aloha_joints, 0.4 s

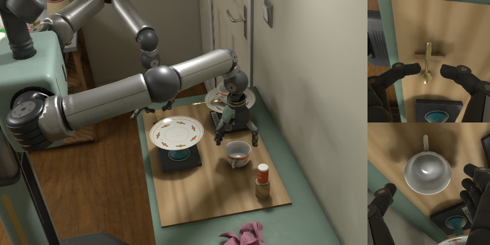R joints 101 2 -119 53 -73 26 -9, 663 -69 113, 0 0 -100, -87 49 0, 103, tips 0 -61 145, 23 59 147, 0 59 147, -23 59 147. L joints 108 49 -124 124 -67 -2 -18, 426 242 61, 1 0 -100, 100 0 1, 27, tips 0 26 129, 23 -102 129, 0 -19 131, -23 -101 131. Torso joints 700. Base. Camera 350 -1281 1153, 9 79 -61, 98 -17 -8
[1.880, 0.847, -2.156, 2.164, -1.163, -0.028, -0.323, 0.21, 0.000, 0.026, 0.129, 0.023, -0.102, 0.129, 0.000, -0.019, 0.131, -0.023, -0.101, 0.131, 1.769, 0.038, -2.081, 0.930, -1.270, 0.451, -0.149, 0.81, 0.000, -0.061, 0.145, 0.023, 0.059, 0.147, 0.000, 0.059, 0.147, -0.023, 0.059, 0.147, 0.700, 0.000, 0.000, 0.000]

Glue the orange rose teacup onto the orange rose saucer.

[1.880, 0.847, -2.156, 2.164, -1.163, -0.028, -0.323, 0.17, 0.000, 0.022, 0.128, 0.023, -0.102, 0.129, 0.000, -0.017, 0.130, -0.023, -0.102, 0.130, 1.757, 0.023, -2.083, 0.892, -1.277, 0.454, -0.123, 0.82, 0.000, -0.062, 0.145, 0.023, 0.059, 0.147, 0.000, 0.059, 0.147, -0.023, 0.059, 0.147, 0.700, 0.000, 0.000, 0.000]
